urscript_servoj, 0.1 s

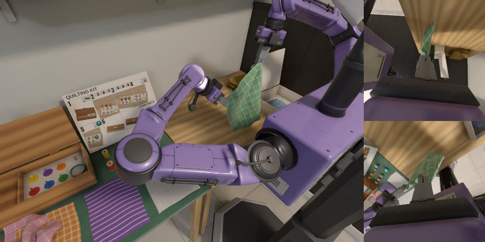R joints 133 43 90 107 -6 -121 -38, 373 -101 399, 2 18 -98, -50 -85 -16, 2. L joints 123 68 73 128 -20 -69 -29, 357 81 279, -12 -72 -69, 99 -16 0, 2. Torso joints 692. Base. Camera -65 541 717, 64 -38 -67, -53 -85 -2
servoj([2.3181, 0.7570, 1.5700, 1.8614, -0.1133, -2.1110, -0.6688]) # right
rq_move(250) # right
servoj([2.1449, 1.1796, 1.2763, 2.2426, -0.3464, -1.2058, -0.5093]) # left
rq_move(250) # left
set_torso([0.692])
set_base([0.000, 0.000, 0.0000])

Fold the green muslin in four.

servoj([2.3614, 0.7864, 1.5179, 1.9162, -0.1215, -2.0780, -0.4932]) # right
rq_move(247) # right
servoj([2.2437, 1.1680, 1.2703, 2.2503, -0.3634, -1.3113, -0.3524]) # left
rq_move(247) # left
